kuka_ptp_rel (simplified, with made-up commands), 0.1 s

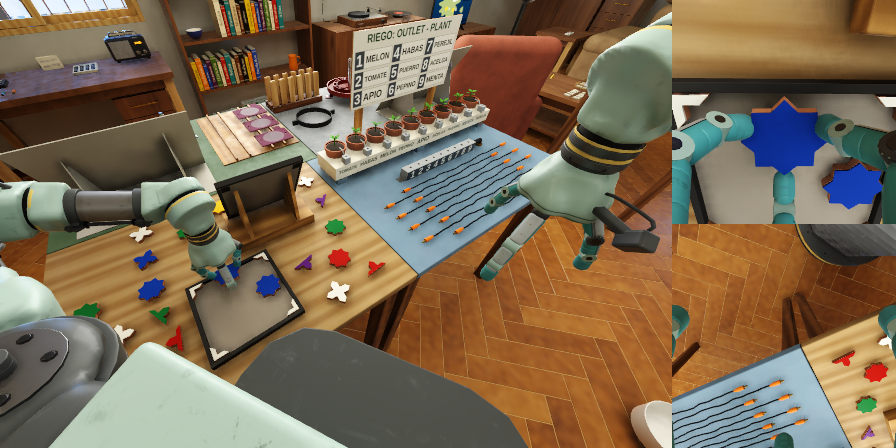R joints 102 33 -80 111 -120 127 125, 434 -128 287, 0 0 -100, 0 100 0, 142, tips 0 -82 147, 71 41 147, -71 41 147. L joints 72 85 -94 128 -131 88 18, 311 411 46, 0 0 -100, 100 -3 0, 50, tips 0 34 146, 29 -16 146, -28 -16 146. Torso joints 366. Base. Head 23 47. Camera 99 32 600, 62 26 -74, 39 -92 0

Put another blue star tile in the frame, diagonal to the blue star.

R: PTP_REL {A1 0.05, A2 -0.01, A3 0.00, A4 -0.04, A5 0.03, A6 0.03, A7 -0.04}
L: PTP_REL {A1 0.36, A2 0.01, A3 -0.30, A4 0.02, A5 0.06, A6 0.02, A7 -0.01}
L: GRIP(35.6)
